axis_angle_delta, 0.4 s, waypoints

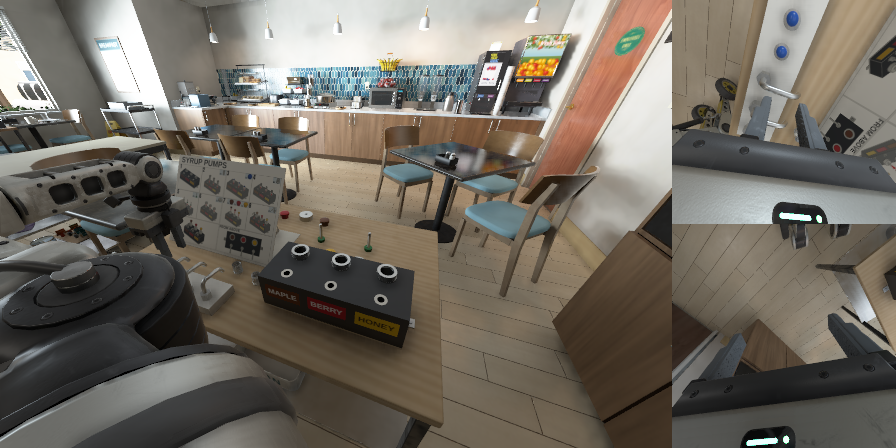R 311 -257 445, 0 0 -100, 0 100 0, 110. L 94 674 121, -4 4 -100, 82 58 -1, 34. Base. Head 48 32. Camera 100 66 477, 57 63 -54, 74 -67 0

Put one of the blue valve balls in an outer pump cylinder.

right position: 0.0 0.0 0.0; rotation: -1.00 0.09 0.02 0.1
left position: -8.5 10.8 -4.3; rotation: -0.08 -0.10 0.99 21.8
base: 0.0 0.0 0.0
head: -0.1 0.0
